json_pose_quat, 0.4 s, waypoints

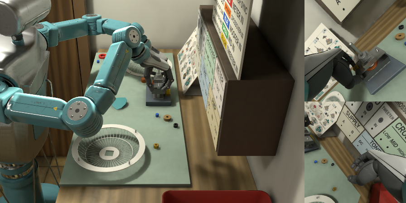R 601 -92 1047, 0 0 -100, 97 23 0, 24, tips 15 28 124, 24 66 125, 6 66 126. L 613 257 900, 1 -1 -100, -100 6 -1, 5, tips 23 -34 106, 18 -62 109, 7 -45 63. Base. Camera 572 -1144 1671, 1 84 -54, 100 -1 1
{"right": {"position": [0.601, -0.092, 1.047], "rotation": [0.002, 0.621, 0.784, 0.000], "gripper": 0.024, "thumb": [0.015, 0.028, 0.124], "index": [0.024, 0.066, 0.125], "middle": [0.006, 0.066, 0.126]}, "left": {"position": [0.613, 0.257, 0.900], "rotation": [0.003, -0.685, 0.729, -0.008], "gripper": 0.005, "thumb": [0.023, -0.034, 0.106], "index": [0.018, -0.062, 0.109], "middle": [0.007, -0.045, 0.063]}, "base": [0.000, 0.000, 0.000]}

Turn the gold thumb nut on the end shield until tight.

{"right": {"thumb": [0.015, 0.027, 0.124], "index": [0.024, 0.067, 0.125]}, "left": {"position": [0.613, 0.254, 0.899], "rotation": [-0.001, -0.656, 0.755, -0.006], "gripper": 0.000, "thumb": [0.020, -0.057, 0.090], "index": [0.024, -0.037, 0.089]}}
